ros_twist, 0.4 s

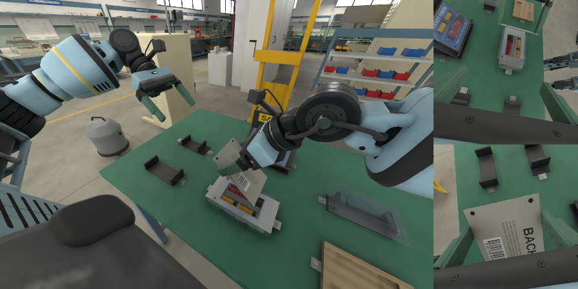R 450 146 1015, 0 64 -77, 100 -1 0, 101. L 474 349 1086, -2 -76 -65, -100 1 2, 110. Base. Camera 203 45 1270, 66 41 -63, 53 -85 0

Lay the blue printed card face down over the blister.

right_twist: {linear: {x: -0.016, y: -0.004, z: -0.091}, angular: {x: -0.75, y: 0.01, z: 0.02}}
right_gripper: {position: 0.098}
left_twist: {linear: {x: 0.000, y: 0.000, z: 0.000}, angular: {x: 0.00, y: 0.00, z: 0.00}}
left_gripper: {position: 0.110}
cmd_vel: {linear: {x: 0.000, y: 0.000}, angular: {z: 0.000}}
